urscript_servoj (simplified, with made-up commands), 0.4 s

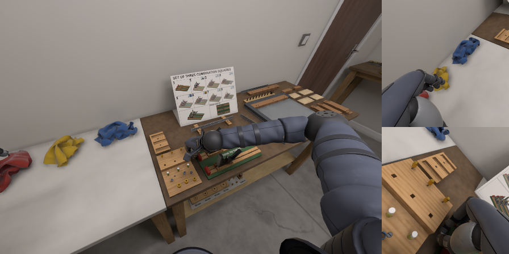R joints 81 45 -107 113 39 -53 64, 519 -123 13, 2 -4 -100, 91 41 0, 0, tips 15 39 124, 16 54 126, 6 44 69, -10 40 62, -21 39 56. L joints 100 97 -65 133 91 -87 37, 372 371 306, 0 0 -100, -100 0 0, 96, tips 15 12 123, 21 -106 124, 4 -106 125, -13 -107 122, -28 -104 102. Torso joints 715. Base. Camera 131 -20 570, 71 -18 -68, -24 -97 0
right: servoj([1.4205, 0.7790, -1.8600, 1.9713, 0.6738, -0.9184, 1.1221])
right: rq_move(255)
right: set_thumb([0.015, 0.039, 0.124])
right: set_index([0.016, 0.054, 0.126])
right: set_middle([0.006, 0.044, 0.069])
right: set_ring([-0.010, 0.040, 0.062])
right: set_little([-0.021, 0.039, 0.056])
left: servoj([1.7540, 1.6863, -1.1389, 2.3153, 1.5902, -1.5146, 0.6413])
left: rq_move(0)
left: set_thumb([0.015, 0.012, 0.123])
left: set_index([0.021, -0.106, 0.124])
left: set_middle([0.004, -0.106, 0.125])
left: set_ring([-0.013, -0.107, 0.122])
left: set_little([-0.028, -0.104, 0.102])
set_torso([0.715])
set_base([0.000, 0.000, 0.0000])

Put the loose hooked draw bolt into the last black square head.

right: servoj([1.4786, 0.7139, -1.8049, 2.0240, 0.7532, -1.0331, 1.1410])
right: set_thumb([0.016, 0.048, 0.122])
right: set_index([0.017, 0.045, 0.123])
right: set_middle([0.006, 0.044, 0.065])
right: set_ring([-0.010, 0.040, 0.059])
right: set_little([-0.021, 0.040, 0.053])
left: servoj([1.7533, 1.6864, -1.1398, 2.3139, 1.5897, -1.5136, 0.6399])
set_base([0.000, 0.000, 0.0001])
